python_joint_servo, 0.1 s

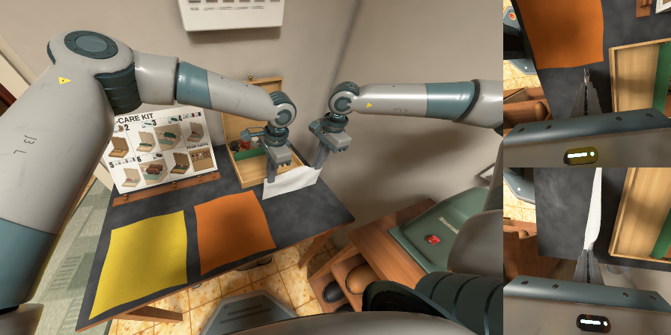R joints 109 61 -113 116 -84 81 -45, 528 -355 136, 0 0 -100, 99 14 0, 2. L joints 108 -6 -108 92 108 -70 10, 500 -161 137, 0 0 -100, 99 14 0, 3. Torso joints 607. Head -11 46. Camera 134 -19 593, 68 -14 -72, -20 -98 0
right.servo_j([1.905, 1.061, -1.965, 2.025, -1.472, 1.409, -0.786])
right.gripper.move(0.002)
left.servo_j([1.879, -0.107, -1.887, 1.600, 1.886, -1.229, 0.170])
left.gripper.move(0.003)
torso.move(0.607)
head.move(-0.201, 0.800)

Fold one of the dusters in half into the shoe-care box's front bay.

right.servo_j([1.928, 1.029, -1.983, 1.999, -1.451, 1.402, -0.788])
right.gripper.move(0.000)
left.servo_j([1.882, -0.089, -1.883, 1.590, 1.892, -1.241, 0.143])
left.gripper.move(0.006)
head.move(-0.202, 0.799)
